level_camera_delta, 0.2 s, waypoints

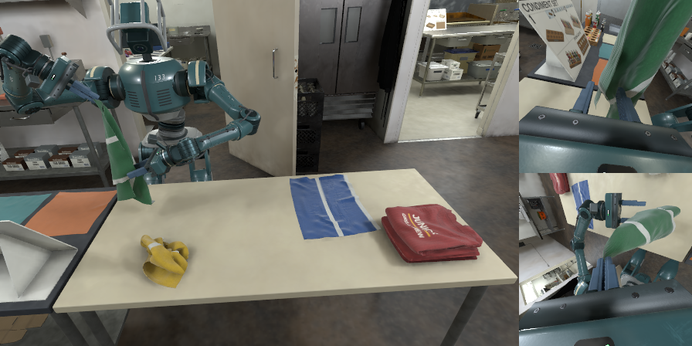R -516 253 869, 68 71 20, -68 71 -21, 2. L -447 496 834, -94 34 -3, -3 -1 100, 40. Base. Camera 1524, -3 53 85, 100 5 0

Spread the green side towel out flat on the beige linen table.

R500500500500500500502 L492501499499500500500 B500500500
